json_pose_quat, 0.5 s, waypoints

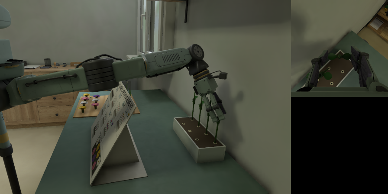R 985 -122 192, 37 -40 -84, -73 -69 0, 65. Base. Camera 565 -708 465, 20 93 -31, 98 -21 2
{"arm": {"position": [0.985, -0.122, 0.192], "rotation": [0.113, 0.881, -0.379, 0.260], "gripper": 0.065}, "base": [0.000, 0.000, 0.000]}

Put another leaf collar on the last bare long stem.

{"arm": {"position": [0.984, -0.122, 0.192], "gripper": 0.076}, "base": [0.000, -0.001, 0.000]}
